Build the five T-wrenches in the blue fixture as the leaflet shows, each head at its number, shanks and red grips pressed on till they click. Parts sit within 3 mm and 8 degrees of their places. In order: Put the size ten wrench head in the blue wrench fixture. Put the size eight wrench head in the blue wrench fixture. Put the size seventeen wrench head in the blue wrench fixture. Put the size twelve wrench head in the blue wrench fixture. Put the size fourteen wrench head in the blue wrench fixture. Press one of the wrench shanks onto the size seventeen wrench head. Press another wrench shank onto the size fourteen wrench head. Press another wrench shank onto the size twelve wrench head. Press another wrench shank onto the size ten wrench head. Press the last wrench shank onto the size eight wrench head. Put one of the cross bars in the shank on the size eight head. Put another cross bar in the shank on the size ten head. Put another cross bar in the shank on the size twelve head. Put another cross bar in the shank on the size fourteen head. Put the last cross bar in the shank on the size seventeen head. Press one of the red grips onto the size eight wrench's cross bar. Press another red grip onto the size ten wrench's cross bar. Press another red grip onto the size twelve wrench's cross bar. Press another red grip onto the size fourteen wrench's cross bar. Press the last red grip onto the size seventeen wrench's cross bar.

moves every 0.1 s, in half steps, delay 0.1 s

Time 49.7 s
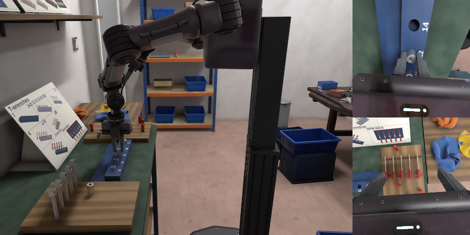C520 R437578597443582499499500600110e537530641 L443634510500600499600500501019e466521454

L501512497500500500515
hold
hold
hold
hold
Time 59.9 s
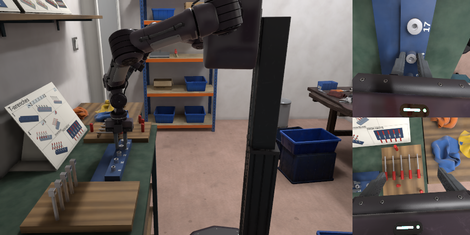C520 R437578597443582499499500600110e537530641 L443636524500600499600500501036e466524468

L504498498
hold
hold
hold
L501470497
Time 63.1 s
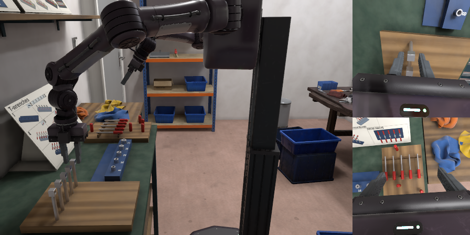C520 R437578596443582500499500600110e537530641 L416617456501600500600499501031e472507428

hold
hold
L503498501498500501469
L503498501
hold
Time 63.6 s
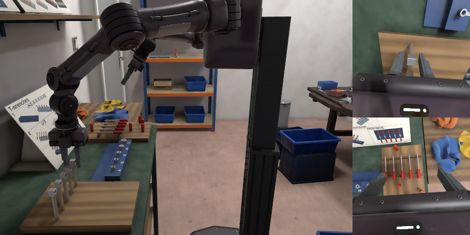C520 R437578596443582500499500600110e537530641 L416619457500600499600500501031e472508428

hold
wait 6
L503498501
hold
hold
L503468503
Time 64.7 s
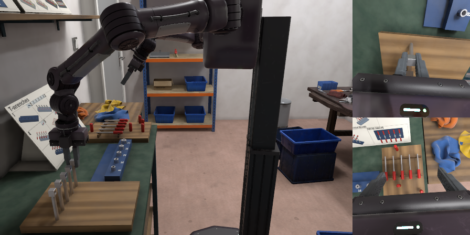C520 R437578596443582500499500600110e537530641 L416619457500600499600500501016e472508428

L506442508
L516440539
L528454571
L534472592500500500500
L534490603e477500546
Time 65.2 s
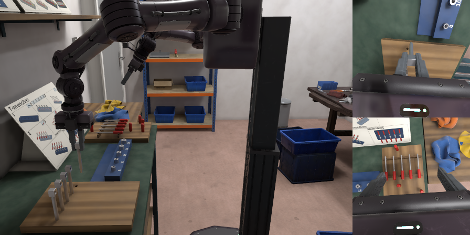C520 R437578596443582500499500600110e537530641 L421607470500600500600500501016e471502428

L536498607e476506553
L537498604e476508557
L538498601e477512561
L537496604e479510569
L539500603e481512575
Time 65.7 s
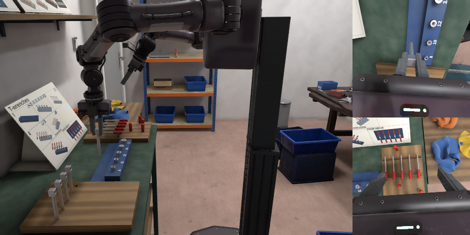C520 R437578597443582499499500600110e537530641 L430607500500600499600500501016e465504444

L537498604e483512583
L539500603
L536498602
L534498592
L530498581
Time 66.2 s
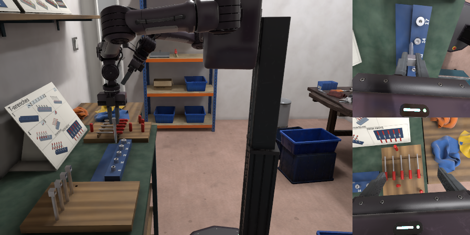C520 R437578597443582499499500600110e537530641 L439607529500600499600500501016e462508465

L523500560
L517504536
L509506520
L504506509
L504504500
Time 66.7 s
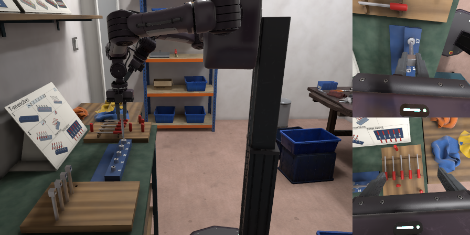C520 R437578597443582500499500600110e537530641 L443608540500600499600500501016e463510475

hold
hold
L502498499
hold
L503500497
L500504496
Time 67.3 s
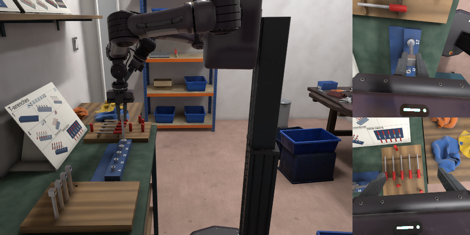C520 R437578597443582499499500600110e537530641 L443609540500600500600500501016e463511475

L500508496497500499500
L501512497
L504514498
L504514498
L502514499
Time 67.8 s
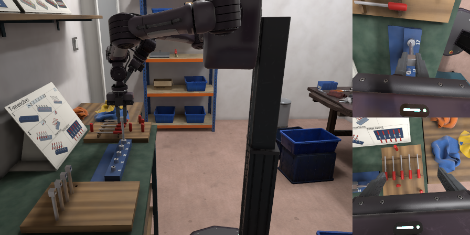C520 R437578597443582499499500600110e537530641 L443612540500600498600500501016e464513477

L501516497
L503518497e503506512
L503518497
hold
L501512497
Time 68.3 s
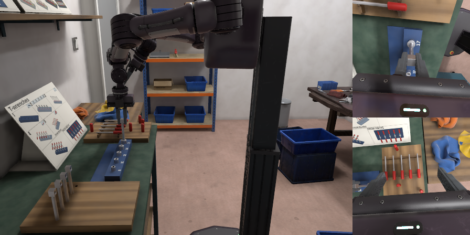C520 R438578597443582500499500600110e537530641 L443614540500600498600500501016e464512478

L503504497
L503498497
L503490497
hold
hold
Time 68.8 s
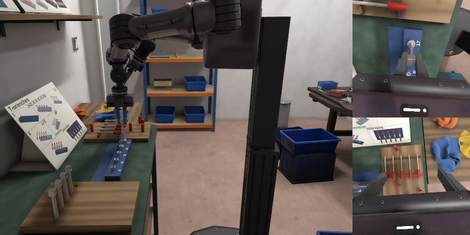C520 R437578597443582499499500600110e537530641 L443613540501600498600499501016e464512477

L503494497
hold
hold
hold
hold
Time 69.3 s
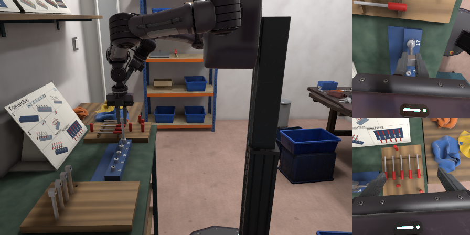C520 R437578597443582499499500600110e537530641 L443612540501600498600499501016e464512477

L502498495
hold
hold
hold
L503502497
L503508497500500500514
